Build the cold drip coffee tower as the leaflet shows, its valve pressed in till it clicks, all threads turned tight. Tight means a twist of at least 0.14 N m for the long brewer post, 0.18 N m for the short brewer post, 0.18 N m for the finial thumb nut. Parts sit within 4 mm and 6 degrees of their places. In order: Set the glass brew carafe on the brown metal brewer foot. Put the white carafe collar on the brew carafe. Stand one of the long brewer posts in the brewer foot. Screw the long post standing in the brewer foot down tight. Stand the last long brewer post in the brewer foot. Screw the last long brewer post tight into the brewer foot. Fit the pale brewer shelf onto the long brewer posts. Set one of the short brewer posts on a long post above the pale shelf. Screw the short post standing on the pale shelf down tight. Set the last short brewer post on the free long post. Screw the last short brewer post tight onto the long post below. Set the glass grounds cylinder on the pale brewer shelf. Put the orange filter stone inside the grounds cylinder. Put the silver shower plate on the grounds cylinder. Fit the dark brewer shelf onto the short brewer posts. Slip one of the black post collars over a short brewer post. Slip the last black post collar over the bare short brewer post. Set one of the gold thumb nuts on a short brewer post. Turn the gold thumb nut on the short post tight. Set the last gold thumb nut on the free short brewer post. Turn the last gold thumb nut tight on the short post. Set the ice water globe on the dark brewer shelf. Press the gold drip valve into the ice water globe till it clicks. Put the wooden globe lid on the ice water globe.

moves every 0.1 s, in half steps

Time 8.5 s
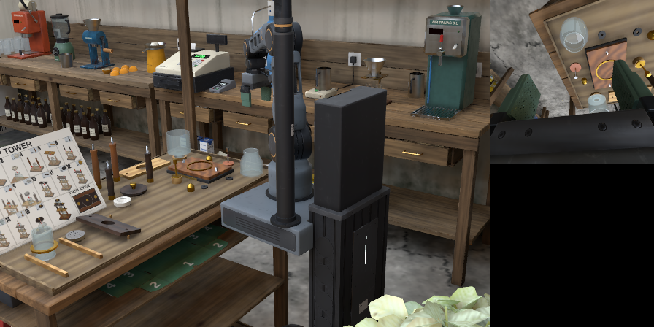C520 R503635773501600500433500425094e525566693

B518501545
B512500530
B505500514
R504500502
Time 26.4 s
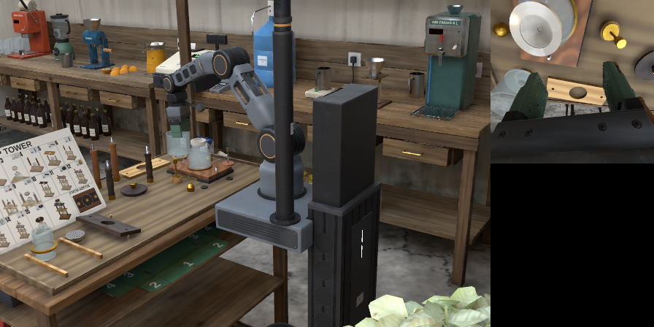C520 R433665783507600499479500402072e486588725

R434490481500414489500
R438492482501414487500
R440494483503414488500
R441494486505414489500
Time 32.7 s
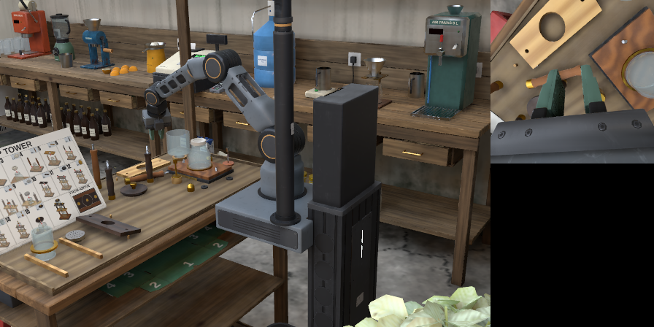C520 R411667785488592538595500530029e478589719

R519518497500578500500
R519518497500584500500
R517516496501584498500
R515516495501584498500
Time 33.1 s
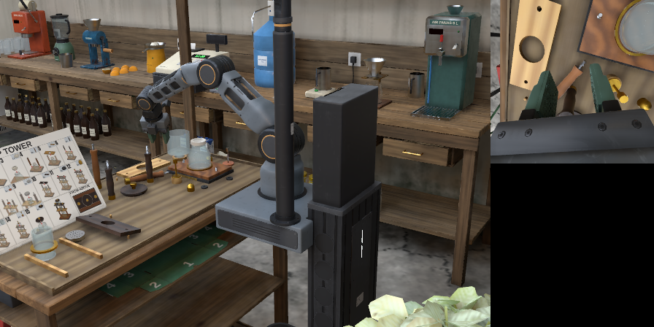C520 R414671785509592539598500478044e473594720

R513516495500584500500
R513516495500584500500
R511514494500584500500
R509516493500584500500
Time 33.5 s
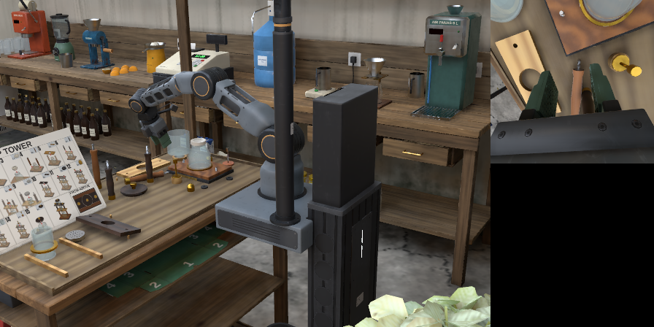C520 R417674783532592525561500421044e468604723

R509514493501584498500
R507514494499584497500
R505514493498582499500
R505516493500582500500
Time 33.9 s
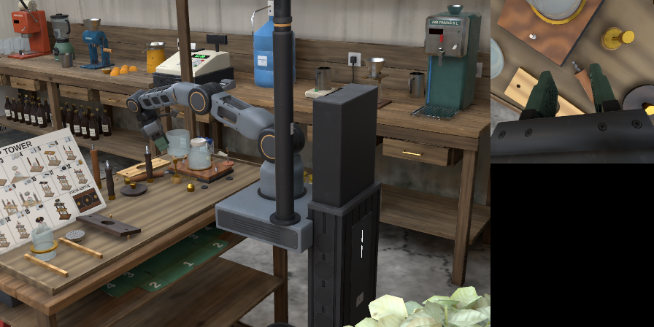C520 R418677782541591501504500400044e464618729

R506514492500584500500
R503514493498584499500
R500514494498582499500
R500516494499582497500
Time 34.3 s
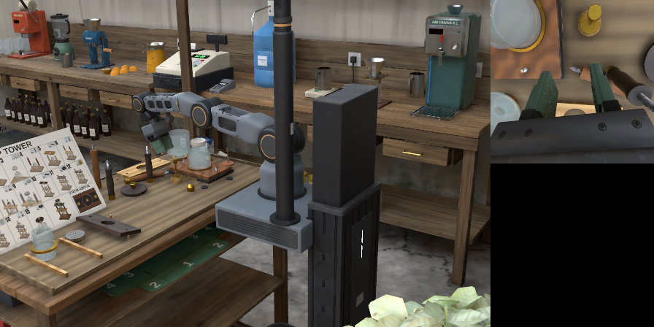C520 R418680780534591477446500416044e464632735

R499514493499584497500
R498514495498584499500
R497512497500584500500
R497514497500584500500
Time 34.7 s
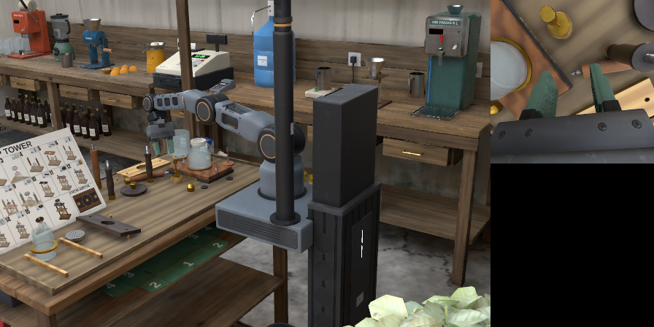C520 R418683779515591461407500463044e468629739

R494514498500584500500
R494516500498584499500
R496516500498584499500
R495516502499584502500
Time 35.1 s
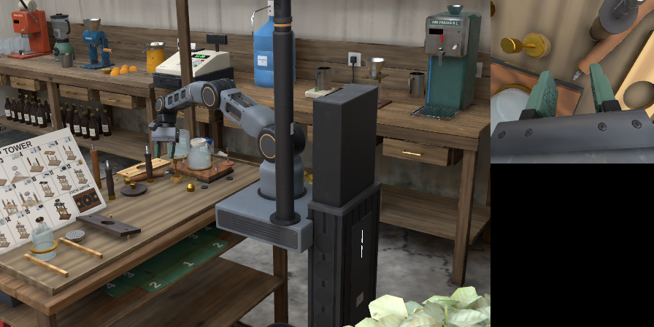C520 R417687779490590459403500524044e474617739

R495516502499582502500
R496518505500582500500
R496520505500580500500
R496520505500576500500
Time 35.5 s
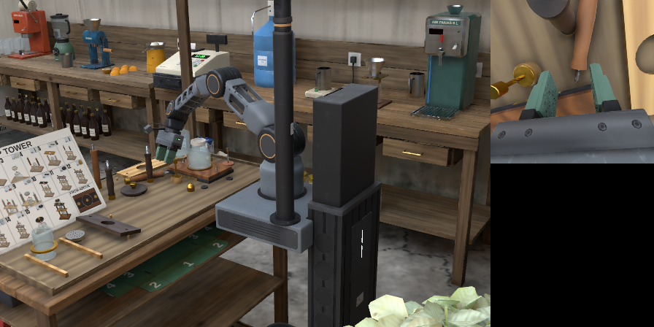C520 R416691780468590472433500575044e479606737

R498516504500558500500
R498512504500536500500
R499508502500518500500
hold
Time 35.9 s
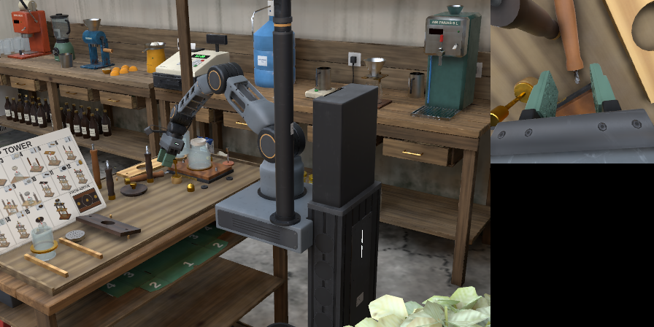C520 R416694780462590480454500589044e480603736

hold
R494514500499498502500
R487530499
R483542495498500504500
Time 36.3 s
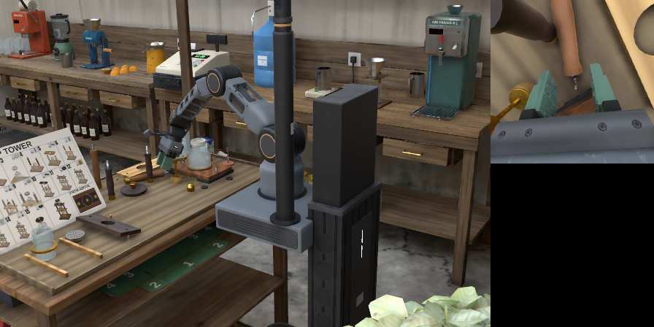C520 R414698780461590479453500588044e479605736

R481542490498500504500
R484532491
R489520495
R496510498
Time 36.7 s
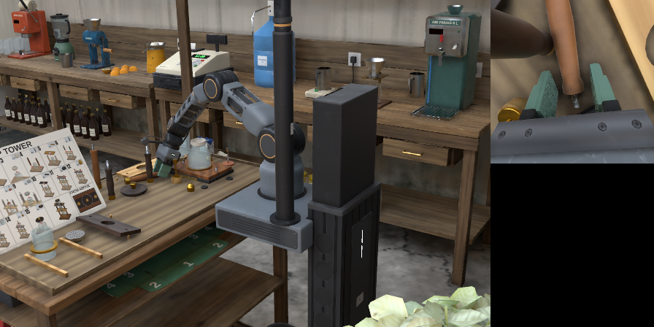C520 R411704779460589479453500588044e476610737

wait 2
R500500500500500500460
R500500500500500500460
R500500500500500500460
hold
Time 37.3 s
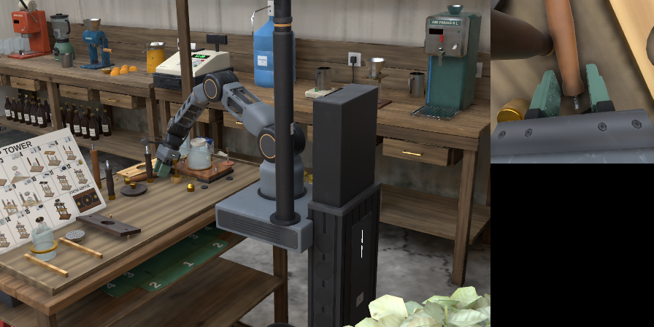C520 R411704779460589479453500588031e476610737

R500500500500500500464
hold
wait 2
R500498500
R500492500
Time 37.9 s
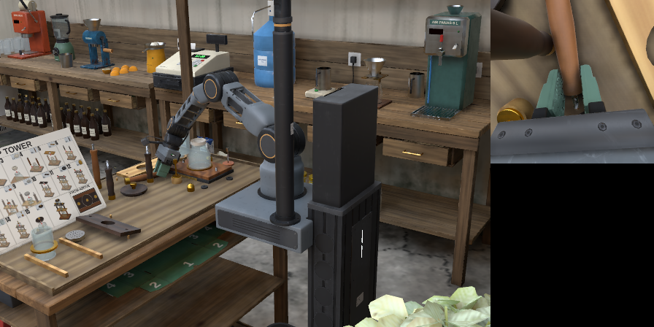C520 R411704779460589479453500588024e476610737

R499484502
R495466511
R492446525499498502500
R483426545499494502500
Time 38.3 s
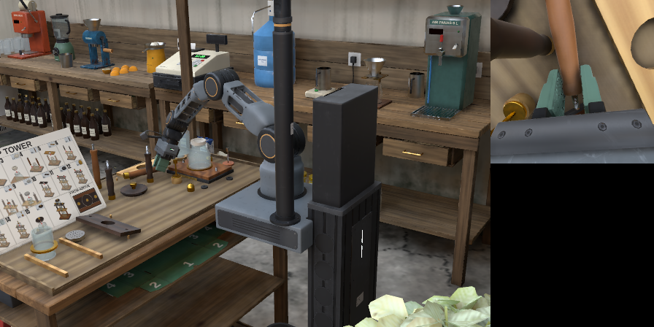C520 R410697781460589479452500588024e477608737

R478414558500492500500
R479412561500490500500
R486414553500488500500
R503410545503488497500
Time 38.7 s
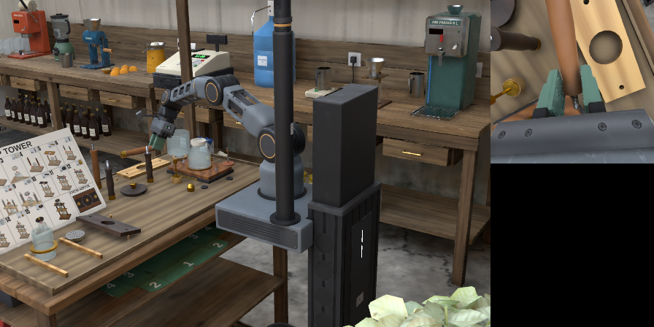C520 R406679793462589476446500584024e477615741

R515406537508488491500
R533416520520488474500
R547438507531490457500
R552450496539490449500
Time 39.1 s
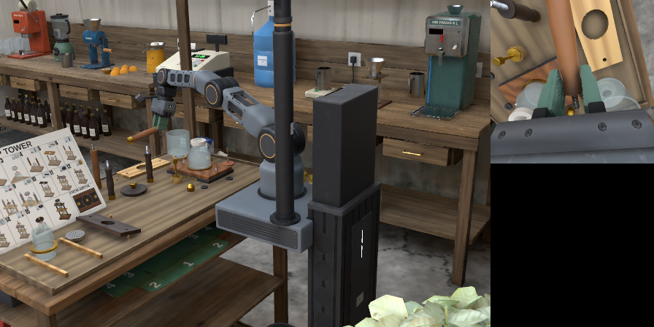C520 R413662798481597486439500579024e476614740

R553460492541492448500
R552468489543492449500
R551472487543494449500
R552474485543494449500
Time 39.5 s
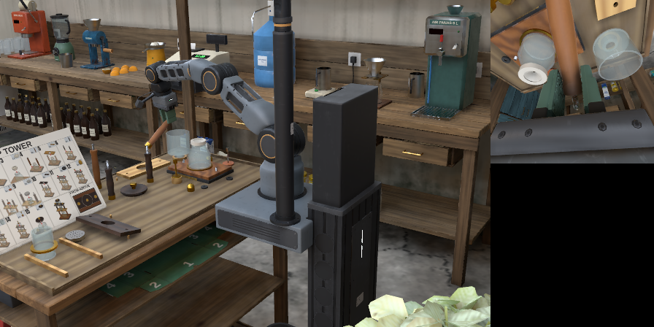C520 R424654796518597516435500576024e476601730

R553476488545494450500
R552488494545492450500
R547504502545494450500
R523526518545494450500
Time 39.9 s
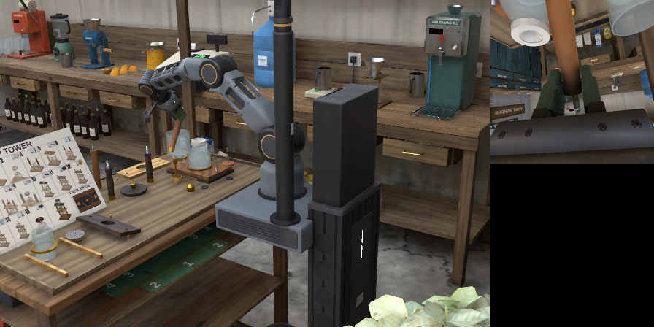C520 R435652795549574546432500573024e475595722

R498542530544494453500
R488540529532494466500
R489528521519496480500
R494514508
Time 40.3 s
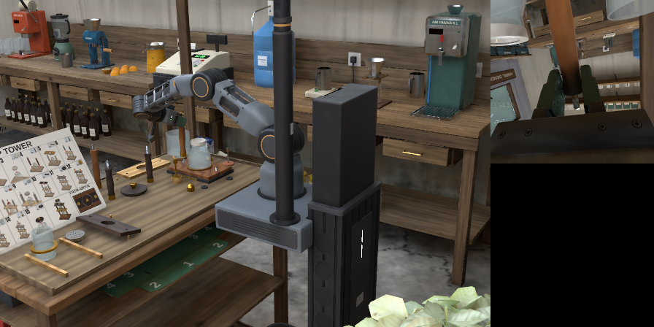C520 R434658801563547562430500571024e467606724

hold
hold
hold
R499502502501500498500
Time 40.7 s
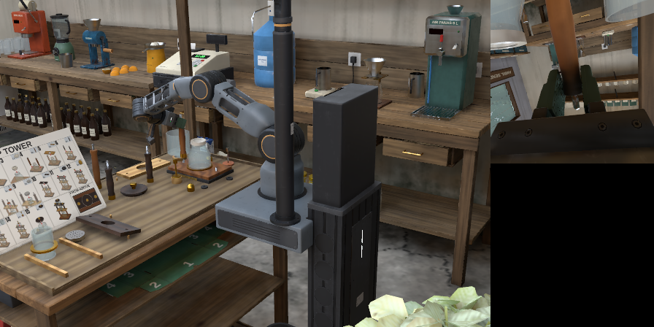C520 R433659801563546563430500571024e466607724

R497506501
R497510501503500499500
R500510500503500499500
R500514500
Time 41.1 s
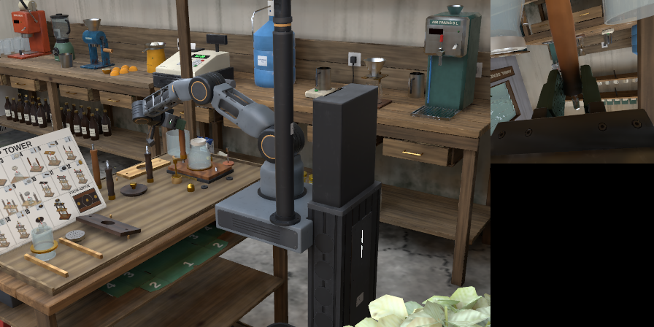C520 R433661801564544563430499571024e466608724

R500518500501500498500
R500518500
R500522500
R499524502
